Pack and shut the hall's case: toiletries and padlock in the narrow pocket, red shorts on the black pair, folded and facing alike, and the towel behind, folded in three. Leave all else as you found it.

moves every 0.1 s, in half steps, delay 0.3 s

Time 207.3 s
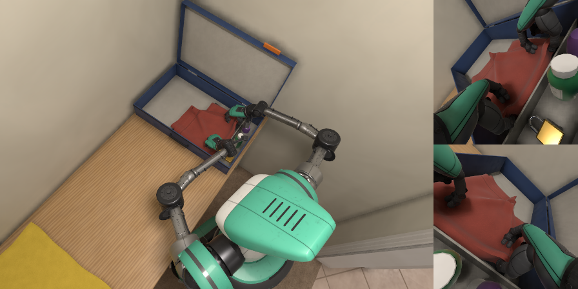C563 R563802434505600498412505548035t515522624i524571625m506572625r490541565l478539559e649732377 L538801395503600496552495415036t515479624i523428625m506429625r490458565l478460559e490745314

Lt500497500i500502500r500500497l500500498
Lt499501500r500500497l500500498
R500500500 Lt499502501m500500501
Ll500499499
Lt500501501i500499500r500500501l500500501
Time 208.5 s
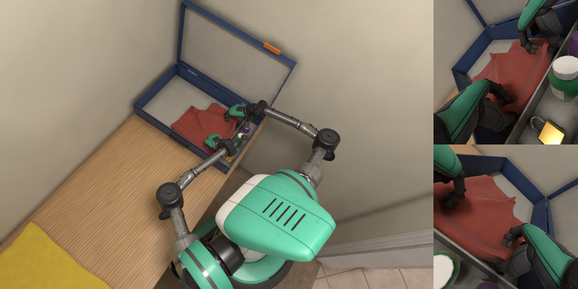C563 R563800435505600498412505548035t515522624i524571625m506572625r490540566l479539560e649732377 L538800395503600496552495415026t515472624i523431625m506433625r490459563l478460557e490745314

R497446500 L497440500r500500502e493468504
R497444500 L487440496
R497444500 L477444492e475462494
R492448497500502503500 L466450483501502501500e462456487
R483448497501502504500 L458454480501504501500e455460480
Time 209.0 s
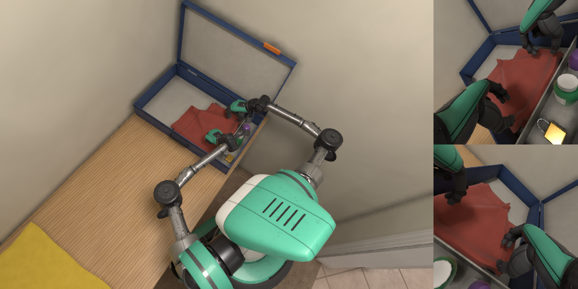C563 R563789435504600498412505548034t515522624i524571625m506572625r490540566l479539560e650730376 L537787395503600496552495415033t515477624i523429625m506429625r490459566l478461559e489740315

R477452494503502506500 L453456479501504501500
R472452494504502507500 L453456479
R470454493506504508500 L455458480501502501500
R470454493506504508500 L455456480501504501500
R470454493506504508500 L455456480
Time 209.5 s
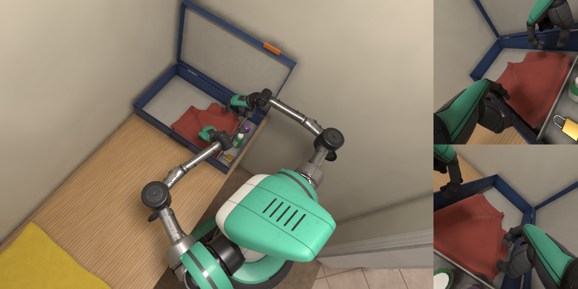C563 R559776434501600499413501549034t515522624i524571625m506572625r490540566l479539560e650728376 L527774391501600497550497413034t515477624i523429625m506429625r490459566l478461559e479731311

R470454493506504508500 L456456479501502501500
R470456493503502508500 L458460480501502501500
R473458493504502507500 L459462482501504501500e469480472
R479464496504502507500 L465468485
R482470496503502506500e496492504 L472472486
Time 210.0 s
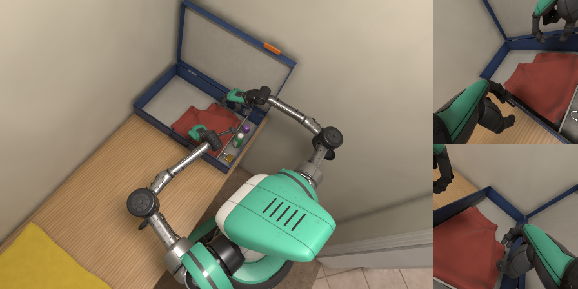C563 R551764433494600504415492552034t515522624i524571625m506572625r490540566l479539560e648727377 L516763385500600499548499412034t515477624i523429625m506429625r490459566l478461559e469727304

R486476497501502504500 L479476490500502500500
R489482497503502503500 L483482492
R494492497
L496496499
hold
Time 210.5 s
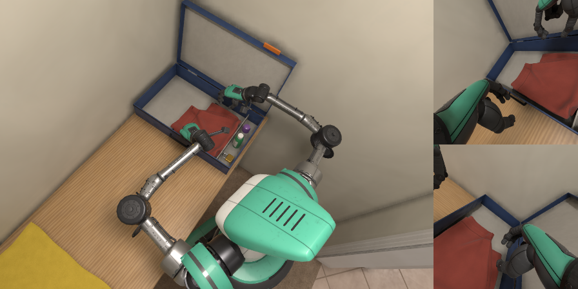C563 R545756432489599507416487553034t515522624i524571625m506572625r490540566l479539560e646726379 L508756382500600500546500411034t515477624i523429625m506429625r490459566l478461559e463723298

R500500500
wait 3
R499500499
hold
hold
R500500500
hold
R492500500t500494500i500506501m500506500 L492502494500498500500t500506500i500494500m500494500
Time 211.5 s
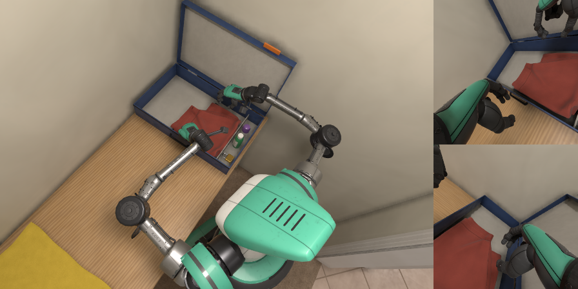C563 R545756432489599508417486553034t515522624i524571625m506572625r490540566l479539560e646726379 L507755382500600500546500411034t515477624i523429625m506429625r490459566l478461559e463723297

R476500499499500499500t500488500i500512501m500511500 L476508487500494500500t500512500i500489500m500489500
R455502497497500497500t500488500i500512500m500512500 L455514480500488500500t500516500i500484500m500484500
R435502497497500494500 L436520473500484500500t500518500i500483500m500483500
R424502495496500493500 L428524468500484500500t500518500i500482500m500482500
R422502496496500493500 L424524466500484500500t500518499i500486500m500482500
R422502496497500494500 L425524465500482500500t500513498i500490500m500487500e469508446
R424504497497500494500 L426524466500482500500i500496500
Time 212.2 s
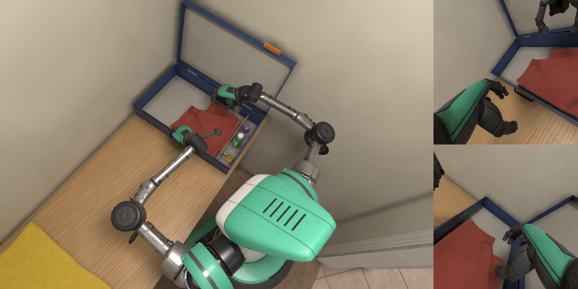C563 R537756431491599506416489554058t515510624i524583625m506584625r490540566l479539560e638728384 L499758378500600500552500415065t515493624i524413625m506413625r490459566l478461559e458725292

R425504496497500494500 L428522468500482500500t500503499i500496499
R428504496497500494500 L428522468500482500500m500499500
R438502497497500494500 L438520472500486500500
R452502497 L453516479499490501500
R470500499 L472508486499492501500
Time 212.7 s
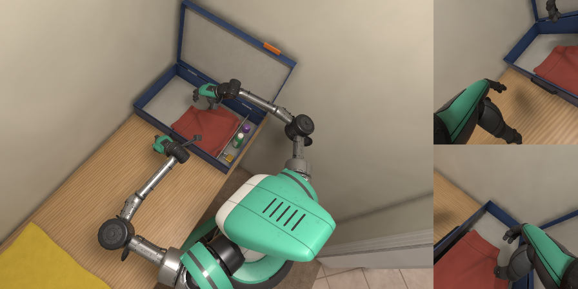C563 R517757430497600502416496554060t515509624i524584625m506585625r490540566l479539560e618729391 L480764369500600500565500424096t515512623i524397625m506394625r490459566l478461559e451728278

R489500500500500500500
R500498500 L499500499
hold
hold
hold
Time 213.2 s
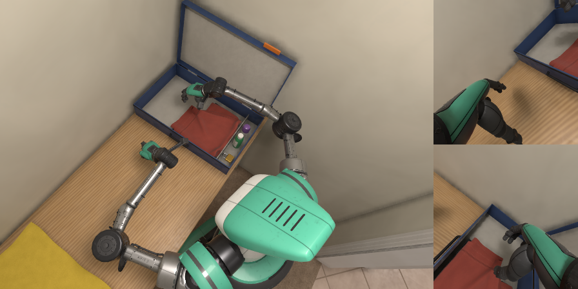C563 R506758430500600500416500554060t515509624i524584625m506585625r490540566l479539560e606729392 L469768364500600500571500430096t515512623i524394624m506394625r490459566l478461559e448730271

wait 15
R499500499 L499498499
R497500497 L497498497 B500498500
R494500494 L496500493 B500496500
R494500492e496490501 L494500492 B501495500
R494500492e496492501 L493500493 B501494500
R490498490 L490498490e496494487 B501493500
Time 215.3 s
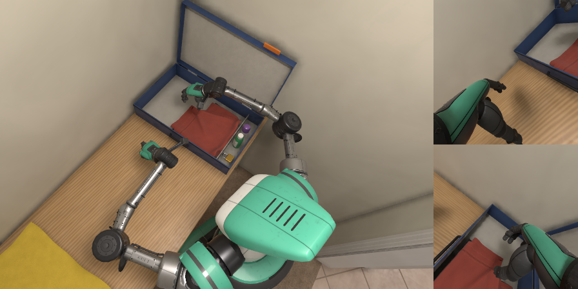C563 R506758429500600500416500554060t515509624i524584625m506585625r490540566l479539560e606729393 L469768364500600500571500430096t515512623i524394624m506394625r490459566l478461559e448730271

R487498487 L487498487e496492484 B501491500
R487498484 L487498484 B501490500
R484500484 L484500484 B501489500
R484500484 L483500483 B501488500
R482498482 L482500482 B501487500
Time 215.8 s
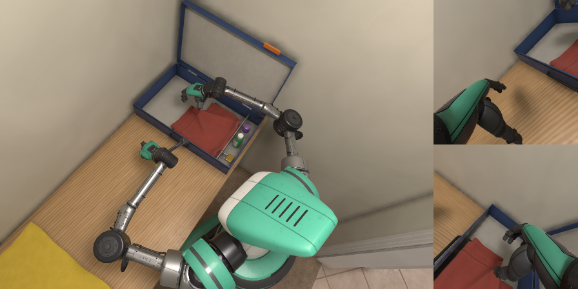C563 R506758429500600500416500554060t515509624i524584625m506585625r490540566l479539560e607728395 L469768364500600500571500430096t515512623i524394624m506394625r490459566l478461559e450729270

R480500480 L480500480 B501486500
R480500477 L480498477 B502485500
R479498476 L477498477 B502484500
R477500477 L479500479 B502484500
R477500477 L477500477 B502483501
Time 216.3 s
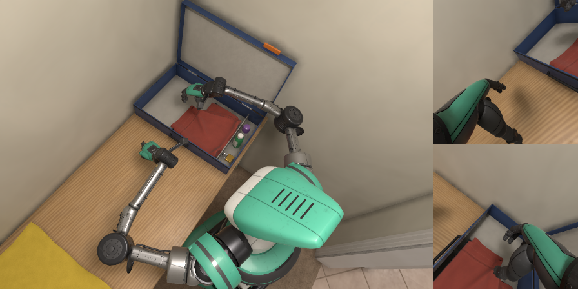C563 R506758429500600500416500554060t515509624i524584625m506585625r490540566l479539560e608728400 L469768364500600500571500430096t515512623i524394624m506394625r490459566l478461559e453730269

R476498473 L476498473 B502483501
R476498473 L475498475 B502482500
R476500473 L476498476 B502482500
R476500476 L475500475 B502482500
R476500476 L476500476 B501483500
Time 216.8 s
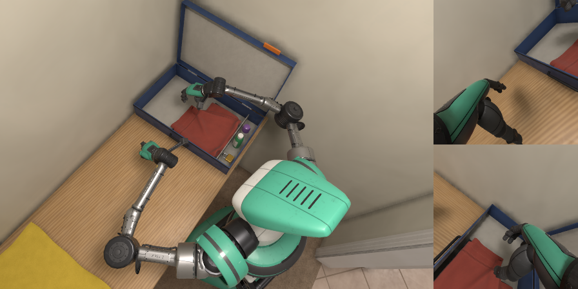C563 R506758429500600500415500553060t515509624i524584625m506585625r490540566l479539560e609728406 L469768364500600500572500430096t515512623i524394624m506394625r490459566l478461559e458730267

R475498475 L475500475 B502483500
R476498473 L476500473 B502483500
R476500476e480490497 L477500475e503490466 B502483500
R477502477 L477500477 B501483500
R480498477 L477496477 B502484500
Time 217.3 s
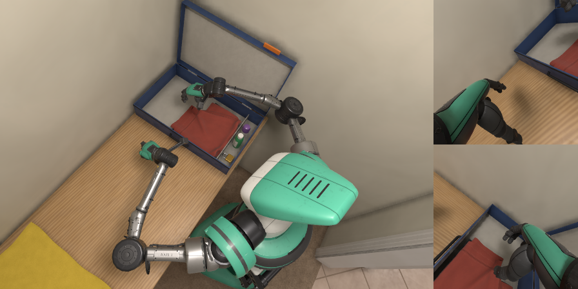C563 R506758429500600500415500553060t515509624i524584625m506585625r490540566l479539560e610728411 L469768364500600500571500430096t515512623i524394624m506394625r490459566l478461559e464730265

R480498477 L479498479 B502484500
R479498479 L479500479 B502485500
R480500480 L480502480 B501486501
R483500483 L483500480 B501488500
R484500482 L484498482 B501489500
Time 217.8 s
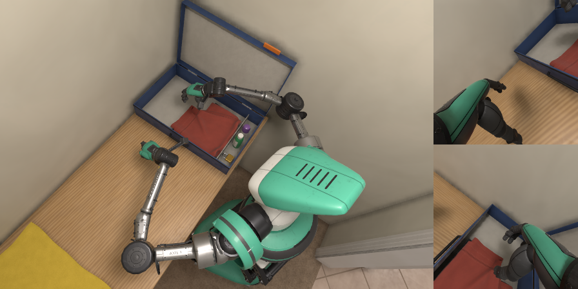C563 R506758429500600500415500553060t515509624i524584625m506585625r490540566l479539560e611726416 L469767364499600500571500430096t515512623i524394624m506394625r490459566l478461559e471728263

R486498483 L484498484 B501490500
R486500486 L486500489 B501490501
R490500490 L489500489 B501491500
R492500492 L490498490 B501493500
R493498493 L494498492 B500495500
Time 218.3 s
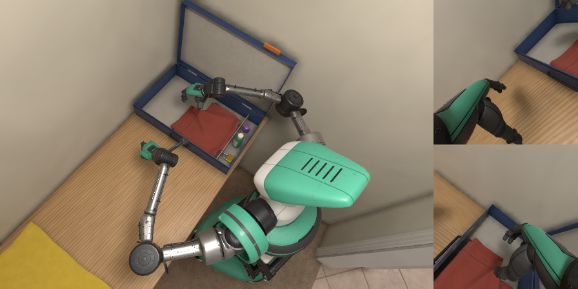C563 R506758429500600500415500553060t515509624i524584625m506585625r490540566l479539560e611726420 L469768364500600500572500430096t515512623i524394624m506394625r490459566l478461559e477728262

R494498492 L494500492 B500496500
R496498493 L496500493 B500497500
hold
hold
R500500500
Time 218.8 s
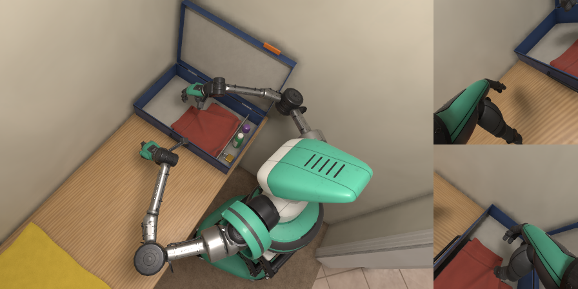C563 R506758429500600500415500553060t515509624i524584625m506585625r490540566l479539560e611726421 L469768364500600500572500430096t515512623i524394624m506394625r490459566l478461559e480728262

hold
hold
hold
hold
hold
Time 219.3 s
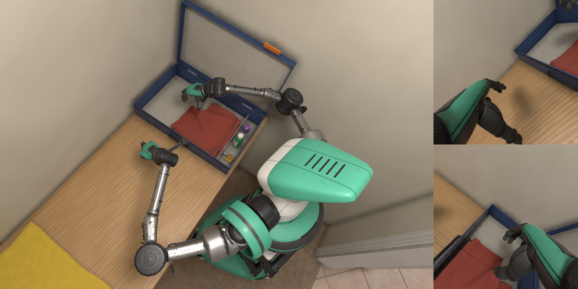C563 R506758429500600500415500553060t515509624i524584625m506585625r490540566l479539560e611726421 L469768364500600500572500430096t515512623i524394624m506394625r490459566l478461559e480728262

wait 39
E502500
E516498
E544495
E579491
E609488
E625487
E622488
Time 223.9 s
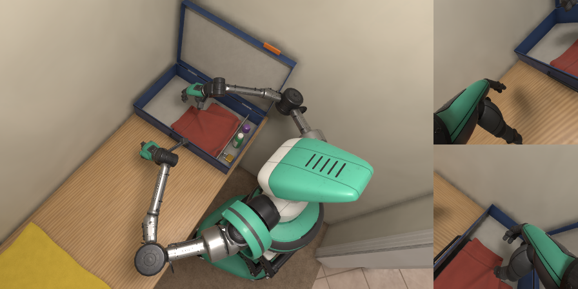C563 R506758429500600500415500553060t515509624i524584625m506585625r490540566l479539560e611726421 L469768364500600500572500430096t515512623i524394624m506394625r490459566l478461559e480728262

E600490
E565493
hold
hold
hold
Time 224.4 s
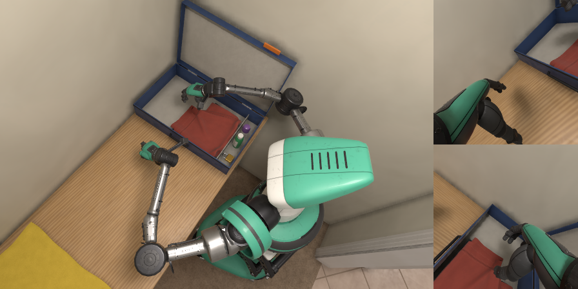C563 R506758429500600500415500553060t515509624i524584625m506585625r490540566l479539560e611726421 L469768364500600500572500430096t515512623i524394624m506394625r490459566l478461559e480728262

hold
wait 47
L490502488500498500500
L479506479500496500500
L469508469500494500500
L463510463500492500500
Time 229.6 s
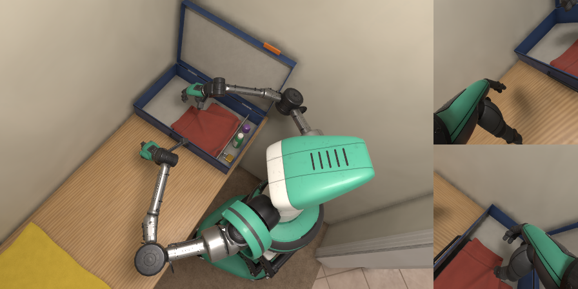C563 R506758429500600500415500553060t515509624i524584625m506585625r490540566l479539560e611726421 L469768364500600500572500430096t515512623i524394624m506394625r490459566l478461559e480728262

L456512455500492500500
L452514452500492500500
L446514446500490500500
L440516440500488500500
L436518436500488500500
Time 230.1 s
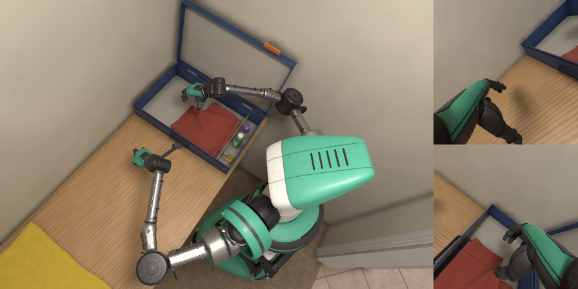C563 R506758429500600500415500553060t515509624i524584625m506585625r490540566l479539560e611726421 L461770356500600500575500434096t515512623i524394624m506394625r490459566l478461559e483728254

L434520432500486500500
L434518432500486500500
L434518432500486500500
L436518430500488500500
L438520428500490502500
